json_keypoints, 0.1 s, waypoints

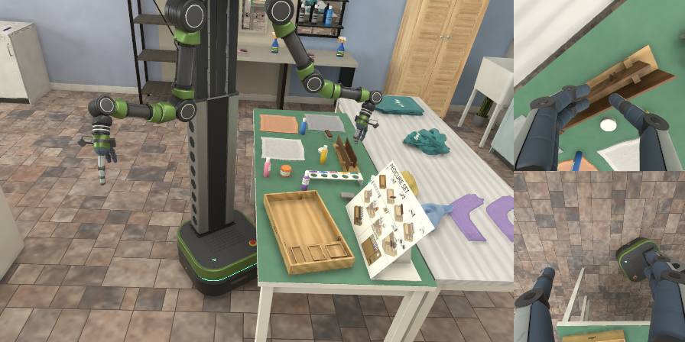R 208 -620 1074, 0 0 -100, -88 47 0, 126, tips 0 -75 146, 12 74 147, -12 74 147. L 346 640 954, -4 7 -100, 31 -95 -8, 27, tips 0 23 146, 12 -21 146, -12 -21 146. Base. Camera 1439 -828 1866, -67 49 -56, 56 83 7
{"right": {"points": [208.2, -619.9, 1193.6, 272.8, -653.9, 1073.6, 143.7, -585.7, 1073.6], "thumb": [0.0, -74.9, 145.6], "index": [11.5, 73.6, 146.7], "middle": [-11.5, 73.6, 146.7]}, "left": {"points": [351.7, 631.3, 1073.2, 353.7, 617.9, 951.7, 339.0, 662.3, 955.7], "thumb": [0.0, 22.7, 145.7], "index": [11.5, -21.3, 146.2], "middle": [-11.5, -21.3, 146.3]}, "base": [0.0, 0.0, 0.000]}

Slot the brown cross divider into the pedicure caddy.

{"right": {"points": [207.9, -620.3, 1192.8, 272.6, -654.3, 1072.8, 143.4, -586.0, 1072.8]}, "left": {"points": [347.9, 639.8, 1067.8, 345.5, 622.4, 946.8, 343.1, 669.5, 949.3], "thumb": [0.0, 23.1, 145.8], "index": [11.5, -21.7, 146.4], "middle": [-11.5, -21.8, 146.4]}}
